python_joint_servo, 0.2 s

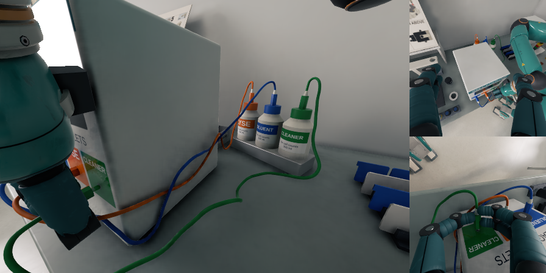R joints 113 15 -80 118 64 -85 70, 304 153 79, 28 23 -93, 46 82 35, 4, tips 0 -12 130, 12 7 131, -12 10 132. L joints 15 94 57 119 -51 75 -97, 382 260 413, 46 -67 -58, -82 -57 0, 126, tips 0 75 145, 12 -74 147, -12 -74 147. Torso joints 408. Base. Camera 192 5 198, 94 4 -33, 5 -100 0
right.servo_j([1.979, 0.263, -1.397, 2.063, 1.120, -1.487, 1.217])
right.gripper.move(0.004)
right.move_thumb(0.000, -0.012, 0.130)
right.move_index(0.012, 0.007, 0.131)
right.move_middle(-0.012, 0.010, 0.132)
left.servo_j([0.270, 1.637, 0.994, 2.085, -0.898, 1.308, -1.692])
left.gripper.move(0.126)
left.move_thumb(0.000, 0.075, 0.145)
left.move_index(0.012, -0.074, 0.147)
left.move_middle(-0.012, -0.074, 0.147)
torso.move(0.408)
base.move(0.000, 0.000, 0.000)

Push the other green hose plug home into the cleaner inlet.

right.servo_j([1.975, 0.282, -1.396, 2.069, 1.120, -1.484, 1.207])
right.gripper.move(0.000)
right.move_thumb(0.000, 0.013, 0.108)
right.move_index(0.012, -0.015, 0.115)
right.move_middle(-0.012, -0.015, 0.114)
left.servo_j([0.270, 1.641, 0.991, 2.084, -0.897, 1.305, -1.692])
